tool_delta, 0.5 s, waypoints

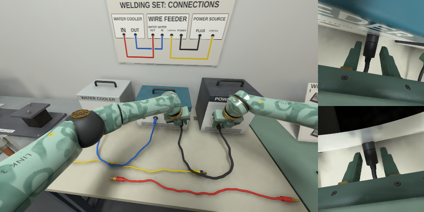R 307 446 440, 3 93 36, 100 1 -10, 37. L 116 445 458, 35 86 36, 93 -34 -11, 37. Base. Camera 526, 0 59 81, 100 0 0

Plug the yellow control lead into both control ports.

R497499480500500501500 L499498479501500499500 B500500500
